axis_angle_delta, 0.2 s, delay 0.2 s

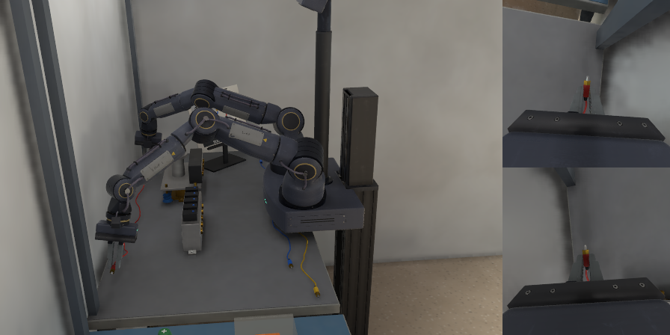R 657 -447 925, 16 -23 -96, -99 -2 -16, 11. L 651 406 920, 16 25 -95, 99 -1 16, 11. Base. Camera 319 1677 1715, -5 -92 -38, -100 7 -3

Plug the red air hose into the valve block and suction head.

right position: -2.0 -0.4 9.5; rotation: -0.04 -0.07 1.00 6.8; gripper: 0.0
left position: -2.8 0.0 6.9; rotation: 0.33 -0.09 -0.94 7.3; gripper: 0.0
base: 0.0 0.0 0.0
